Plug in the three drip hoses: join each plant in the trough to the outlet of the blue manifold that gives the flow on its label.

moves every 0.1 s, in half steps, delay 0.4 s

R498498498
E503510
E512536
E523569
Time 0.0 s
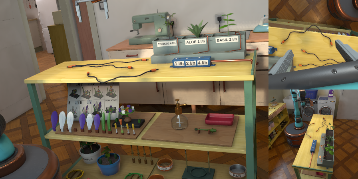C518 R446531595500600500400500505110

E532597
E536609
E533600
E524572
hold
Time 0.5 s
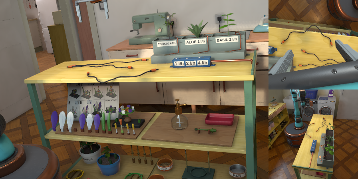C518 R446531595500600500400500505110

hold
hold
hold
hold
hold
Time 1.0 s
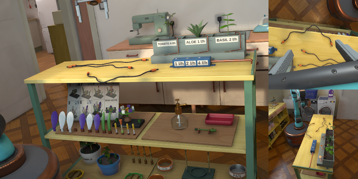C518 R446531595500600500400500505110

R498498498500500500460
R500502502500498498460
R504508506498496498460
R513524517494488496460
R521544531488480496463
R533570549482470494500
R544592564476464492500
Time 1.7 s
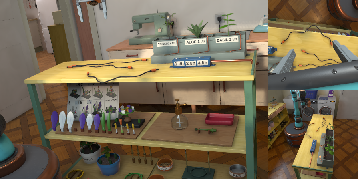C518 R446531595500600500400500504087

R551602571475460489500
R551604572473458489500
R551602571473456490500
R551602573474456488500
R552602573474456488500
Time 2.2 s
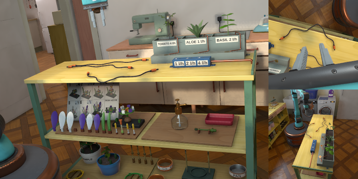C518 R452541603504600491401503490032

R550602573474458489500
R550602572474458489500
R550602570476458490500
R546600564477462491500
R542598557479466491500
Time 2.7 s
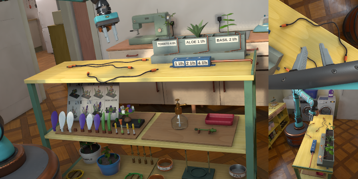C518 R463563617516596475408505460032

R530584540485474494500
R519566524491484495500
R508542509
R503524503
hold
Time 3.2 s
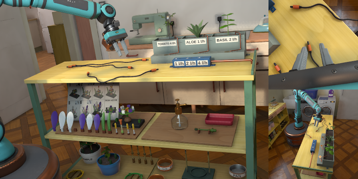C518 R473584631530589465423501436032

hold
hold
hold
hold
hold
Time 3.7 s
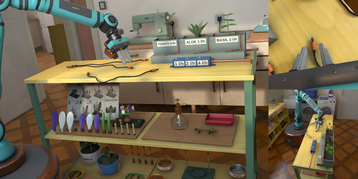C518 R475593634534587464428500431032

R497496497
R497494497
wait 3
R499504499500502500495
R501514499500504500500
R503526497500506500500
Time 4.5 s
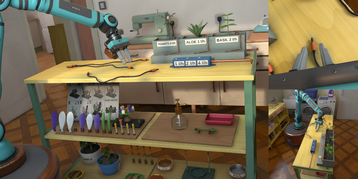C518 R475593634534587464428500431032

R503532497500506500500
R501528496500506500500
R500520497
hold
R498504499
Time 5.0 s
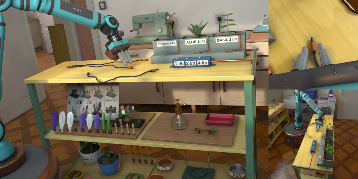C518 R476596634533587463426500433027

hold
R498498499500500500473
hold
hold
hold
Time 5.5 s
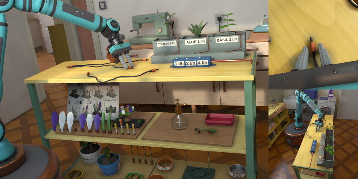C518 R476600634533587462425500434027

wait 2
R498492499
R498486499503500500500
R501470498507502501500
R508456497514506502500
R529446494524512505500
R553446490535516509500
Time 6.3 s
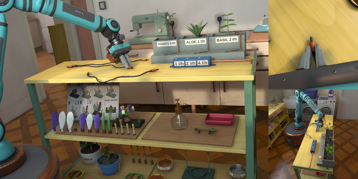C518 R476600634532587462425500434012

R582450485547522513500
R605458483555526515500
R618462480561528515500
R626466480565530514500
R629464478565530515500
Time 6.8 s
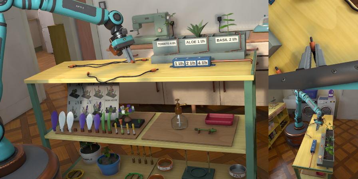C518 R481591633527592473420506440012

R630464479565530513500
R630466479566530514500
R630466478565530514500
R631466478567530515500
R631466479567530514500
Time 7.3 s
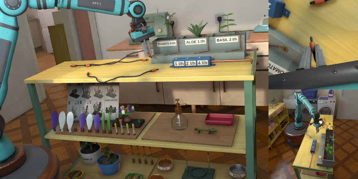C518 R505584630514598510409517463012

R630466479566530516500
R627466479565530516500
R625468482563530514500
R618474485562528515500
R600486498555526512500
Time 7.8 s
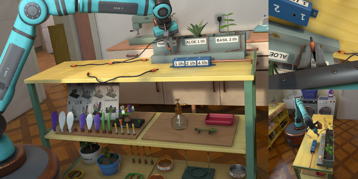C518 R532578626511586550402518491012

R579500511547522510500
R554514527533516508500
R532522533523510506500
R516520528513506504500
R506514519509504502500
